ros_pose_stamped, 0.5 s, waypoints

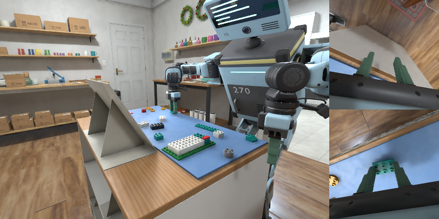R 327 -386 34, -1 1 -100, 22 98 0, 41. L 538 271 68, 1 0 -100, 97 23 1, 45. Base. Camera 1013 414 304, -59 -77 -24, -79 61 -2
right_pose: {position: {x: 0.3272, y: -0.3858, z: 0.0338}, orientation: {x: -0.110, y: -0.994, z: -0.003, w: 0.004}}
right_gripper: {position: 0.0409}
left_pose: {position: {x: 0.5385, y: 0.2715, z: 0.0680}, orientation: {x: 0.622, y: 0.783, z: 0.001, w: 0.003}}
left_gripper: {position: 0.0454}
base: {forward: 0.0000, left: 0.0000, turn_left: 0.000}

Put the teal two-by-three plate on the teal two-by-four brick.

right_pose: {position: {x: 0.3663, y: -0.3110, z: 0.0599}, orientation: {x: -0.236, y: -0.972, z: -0.001, w: 0.005}}
right_gripper: {position: 0.0360}
left_pose: {position: {x: 0.5386, y: 0.2715, z: 0.0678}, orientation: {x: 0.622, y: 0.783, z: 0.001, w: 0.003}}
